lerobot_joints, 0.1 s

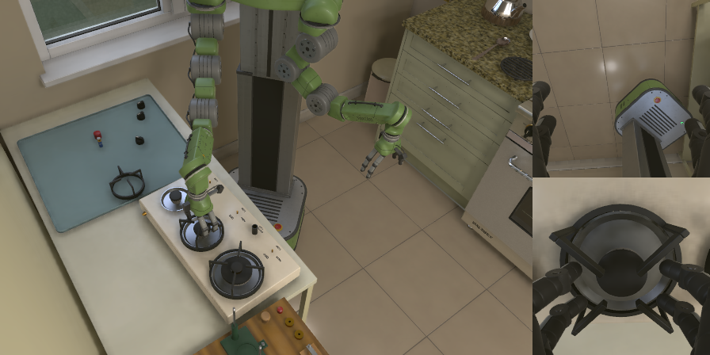R joints -14 55 3 46 133 131 96, 669 -48 928, 0 0 -100, 63 78 0, 71, tips 18 -44 147, 18 43 146, -18 43 146, -18 -43 146. L joints 65 -34 82 66 62 -151 129, 228 517 910, 0 0 -100, 66 -75 0, 126, tips 18 74 147, 18 -74 147, -18 -74 147, -18 74 147. Torso joints 711. Base. Camera 1541 346 2235, -65 -13 -75, -24 97 3
{"right_j1.pos": -14.2, "right_j2.pos": 54.9, "right_j3.pos": 3.0, "right_j4.pos": 46.2, "right_j5.pos": 132.6, "right_j6.pos": 130.6, "right_j7.pos": 95.7, "right_grip.pos": 56, "right_thumb_x.pos": 18.3, "right_thumb_y.pos": -43.7, "right_thumb_z.pos": 146.6, "right_index_x.pos": 18.4, "right_index_y.pos": 43.3, "right_index_z.pos": 146.3, "right_middle_x.pos": -18.4, "right_middle_y.pos": 43.4, "right_middle_z.pos": 146.5, "right_ring_x.pos": -18.4, "right_ring_y.pos": -43.0, "right_ring_z.pos": 146.3, "left_j1.pos": 65.2, "left_j2.pos": -33.6, "left_j3.pos": 81.7, "left_j4.pos": 65.9, "left_j5.pos": 62.4, "left_j6.pos": -151.0, "left_j7.pos": 129.0, "left_grip.pos": 100, "left_thumb_x.pos": 18.4, "left_thumb_y.pos": 74.0, "left_thumb_z.pos": 146.6, "left_index_x.pos": 18.4, "left_index_y.pos": -74.1, "left_index_z.pos": 146.5, "left_middle_x.pos": -18.4, "left_middle_y.pos": -74.1, "left_middle_z.pos": 146.5, "left_ring_x.pos": -18.4, "left_ring_y.pos": 74.1, "left_ring_z.pos": 146.5, "t1.pos": 710.9, "forward.pos": 0.0, "left.pos": 0.0, "turn_left.pos": 0.0}

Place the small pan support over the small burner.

{"right_j1.pos": -14.2, "right_j2.pos": 54.9, "right_j3.pos": 3.0, "right_j4.pos": 46.2, "right_j5.pos": 132.6, "right_j6.pos": 130.7, "right_j7.pos": 95.7, "right_grip.pos": 54, "right_thumb_x.pos": 18.3, "right_thumb_y.pos": -41.7, "right_thumb_z.pos": 146.6, "right_index_x.pos": 18.4, "right_index_y.pos": 41.9, "right_index_z.pos": 146.3, "right_middle_x.pos": -18.4, "right_middle_y.pos": 42.0, "right_middle_z.pos": 146.5, "right_ring_x.pos": -18.4, "right_ring_y.pos": -41.7, "right_ring_z.pos": 146.3, "left_j1.pos": 65.2, "left_j2.pos": -33.6, "left_j3.pos": 81.7, "left_j4.pos": 65.9, "left_j5.pos": 62.4, "left_j6.pos": -151.0, "left_j7.pos": 129.0, "left_grip.pos": 100, "left_thumb_x.pos": 18.4, "left_thumb_y.pos": 74.0, "left_thumb_z.pos": 146.6, "left_index_x.pos": 18.4, "left_index_y.pos": -74.1, "left_index_z.pos": 146.5, "left_middle_x.pos": -18.4, "left_middle_y.pos": -74.1, "left_middle_z.pos": 146.5, "left_ring_x.pos": -18.4, "left_ring_y.pos": 74.1, "left_ring_z.pos": 146.5, "t1.pos": 710.9, "forward.pos": -0.1, "left.pos": -0.1, "turn_left.pos": 0.0}
